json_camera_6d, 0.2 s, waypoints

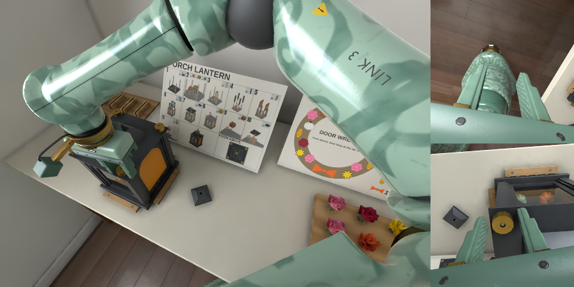R -217 61 434, 0 63 78, -97 -19 15, 40. L -424 238 298, 1 63 78, 32 -74 59, 40. Base. Head -20 51. Camera 580, 0 -63 -78
{"right": {"position": [-0.217, 0.061, 0.434], "rotation": [-0.241, 0.756, -0.608, -0.970, -0.191, 0.148], "gripper": 0.040}, "left": {"position": [-0.424, 0.238, 0.298], "rotation": [-0.947, -0.247, 0.207, 0.322, -0.738, 0.593], "gripper": 0.040}, "base": [0.000, 0.000, 0.000], "head": [-0.357, 0.890]}

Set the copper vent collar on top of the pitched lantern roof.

{"right": {"position": [-0.216, 0.053, 0.424], "rotation": [-0.237, 0.757, -0.609, -0.972, -0.187, 0.145], "gripper": 0.040}, "left": {"position": [-0.424, 0.238, 0.298], "rotation": [-0.947, -0.247, 0.207, 0.322, -0.738, 0.593], "gripper": 0.040}, "base": [0.000, 0.000, 0.000], "head": [-0.356, 0.890]}
